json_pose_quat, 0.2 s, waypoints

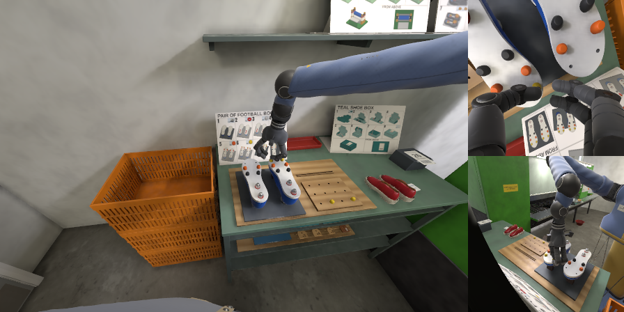R 748 89 140, 1 8 -100, 9 99 8, 15, tips 0 -19 157, 15 19 160, -15 18 160. Base. Camera 136 28 640, 72 29 -64, 37 -93 0
{"arm": {"position": [0.748, 0.089, 0.140], "rotation": [0.002, 0.045, 0.998, 0.041], "gripper": 0.015, "thumb": [0.000, -0.019, 0.157], "index": [0.015, 0.019, 0.160], "middle": [-0.015, 0.018, 0.160]}, "base": [0.000, 0.000, 0.000]}

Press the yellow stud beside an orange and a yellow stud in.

{"arm": {"position": [0.748, 0.089, 0.127], "rotation": [0.001, 0.045, 0.998, 0.043], "gripper": 0.016, "thumb": [0.000, -0.020, 0.159]}}
